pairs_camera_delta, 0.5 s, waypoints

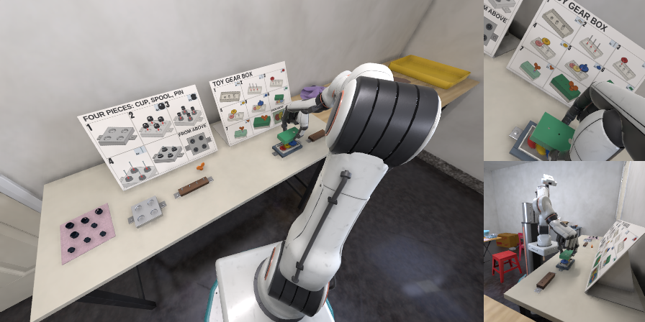R 222 -128 826, -7 70 71, -53 -63 56, 31, tips 21 30 177, 21 102 178, 9 64 89, -15 61 80, -31 59 72. Base. Head -15 49. Camera 622, 0 -66 -75

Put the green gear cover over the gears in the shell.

position x=-2 y=+18 z=+3 rotation rx=+0.4 ry=-0.3 rz=-0.2 grip=-15 thumb thumb_x=+1 thumb_y=+8 thumb_z=-1 index index_x=+2 index_y=-7 index_z=-2 middle middle_x=+0 middle_y=-1 middle_z=+1 ring ring_x=+0 ring_y=+1 ring_z=+0 little little_x=+1 little_y=-1 little_z=+1 | base forward=+0 left=+0 turn_left=+0.0 | head pan=+0.5 tilt=+0.2
